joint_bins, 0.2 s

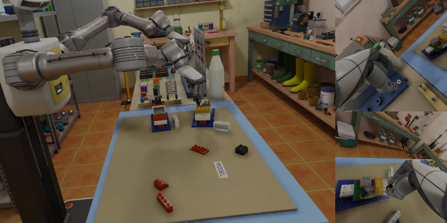R joints 91 33 -87 94 65 -99 129, 710 -65 119, 0 1 -100, 66 -75 0, 3, tips 16 37 134, 17 63 135, 7 49 67, -11 46 60. L joints 97 77 -92 115 74 -53 55, 684 273 228, 0 0 -100, -98 21 0, 44, tips 14 -21 134, 26 -81 135, 7 -81 135, -11 -44 71. Torso joints 677. Base. Camera 575 -1170 520, 0 93 -37, 99 -4 -9

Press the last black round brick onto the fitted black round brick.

136 101 131 95 142 117 138 0 128 128 128 128 128 128 128 128 128 128 128 128 128 128 128 128 128 128 128 108 128 128 128 128 128 128 128 128 128 128 128 128 128 128 128 128
